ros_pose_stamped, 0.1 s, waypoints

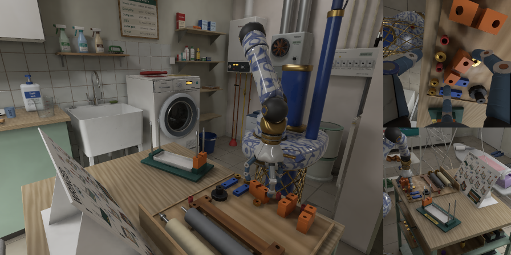R 401 157 57, 0 0 -100, 95 -33 0, 99, tips 0 -57 147, 50 29 147, -50 29 147. Base. Camera 999 416 444, -66 -68 -30, -72 69 1
pose: {position: {x: 0.4012, y: 0.1574, z: 0.0571}, orientation: {x: -0.814, y: -0.580, z: -0.001, w: 0.002}}
gripper: {position: 0.0985}
thumb: {thumb_x: 0.0000, thumb_y: -0.0572, thumb_z: 0.1469}
index: {index_x: 0.0497, index_y: 0.0286, index_z: 0.1469}
middle: {middle_x: -0.0496, middle_y: 0.0286, middle_z: 0.1466}
base: {forward: 0.0000, left: 0.0000, turn_left: 0.000}

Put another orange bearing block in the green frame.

pose: {position: {x: 0.4012, y: 0.1574, z: 0.0471}, orientation: {x: -0.814, y: -0.580, z: 0.000, w: 0.005}}
gripper: {position: 0.0983}
thumb: {thumb_x: 0.0000, thumb_y: -0.0570, thumb_z: 0.1469}
index: {index_x: 0.0498, index_y: 0.0281, index_z: 0.1470}
middle: {middle_x: -0.0497, middle_y: 0.0290, middle_z: 0.1469}
base: {forward: 0.0001, left: -0.0008, turn_left: 0.000}
